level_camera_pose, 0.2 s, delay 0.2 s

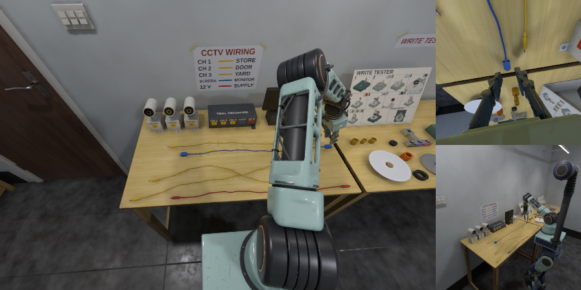R 551 658 566, 40 91 7, -18 0 98, 33. Base. Camera 739, 0 79 62, 100 0 0
R638664391540591507482500598033 B500500500

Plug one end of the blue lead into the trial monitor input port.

R640666392542591507485499599033
